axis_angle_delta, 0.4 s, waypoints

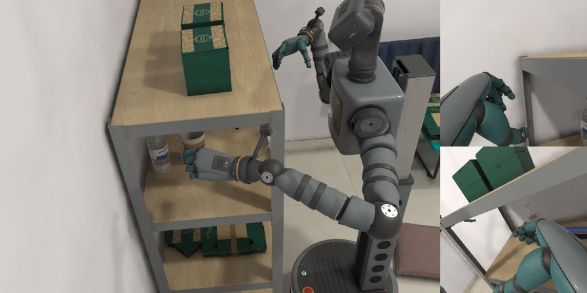R 190 -273 270, 7 93 -36, 98 1 20, 90, tips 15 -5 124, 21 99 125, 4 100 125, -12 100 122, -28 100 105. L 528 212 294, 51 -60 -62, -81 -9 -58, 35, tips 15 -12 124, 15 -81 125, 6 -43 74, -10 -40 66, -21 -39 60. Camera 439 1040 1030, 2 -77 -64, -100 5 -8

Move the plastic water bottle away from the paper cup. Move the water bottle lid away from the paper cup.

right position: 0.1 0.0 -5.1; rotation: -0.76 0.64 -0.04 0.1; gripper: 9.1; thumb: 0.0 -0.1 0.0; index: 0.0 0.0 0.0; middle: 0.0 0.0 0.0; ring: 0.0 0.0 0.0; little: 0.0 0.0 0.0
left position: 0.0 0.0 -5.0; rotation: -0.06 -0.98 -0.16 0.1; gripper: 3.5; thumb: 0.0 0.1 0.0; index: 0.0 0.0 0.0; middle: 0.0 0.0 0.0; ring: 0.0 0.0 0.0; little: 0.0 0.0 0.0
